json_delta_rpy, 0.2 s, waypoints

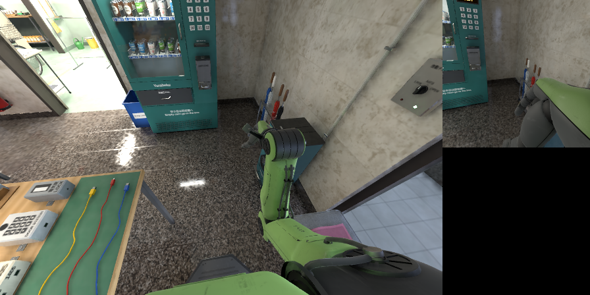R 498 -163 266, 39 35 -85, 80 -59 12, 28, tips 15 17 124, 15 76 125, 6 43 74, -10 40 66. Base. Head -8 48. Camera 129 -11 653, 66 -9 -74, -14 -99 0

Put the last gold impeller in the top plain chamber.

{"arm": {"position": {"x": -0.6, "y": -0.1, "z": 0.3}, "rotation": {"roll": 0.1, "pitch": -0.1, "yaw": 0.1}, "thumb": {"thumb_x": -0.1, "thumb_y": -0.1, "thumb_z": 0.0}, "index": {"index_x": -0.2, "index_y": 0.3, "index_z": -0.3}, "middle": {"middle_x": 0.0, "middle_y": 0.1, "middle_z": 0.6}, "ring": {"ring_x": 0.0, "ring_y": -0.3, "ring_z": 0.2}}, "base": {"forward": -0.1, "left": 0.0, "turn_left": 0.4}, "head": {"pan": -0.1, "tilt": 0.1}}
